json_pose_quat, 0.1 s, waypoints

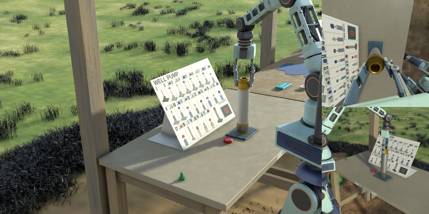R 542 -74 1071, 0 0 -100, -77 -64 0, 57. Base. Camera -872 1195 1656, 81 -46 -35, -51 -86 -4
{"arm": {"position": [0.542, -0.074, 1.071], "rotation": [0.000, -0.906, 0.424, 0.003], "gripper": 0.057}, "base": [0.000, 0.000, 0.000]}

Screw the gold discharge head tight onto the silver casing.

{"arm": {"position": [0.544, -0.074, 1.071], "rotation": [-0.008, -0.717, 0.697, -0.004], "gripper": 0.048}, "base": [0.000, 0.001, 0.000]}
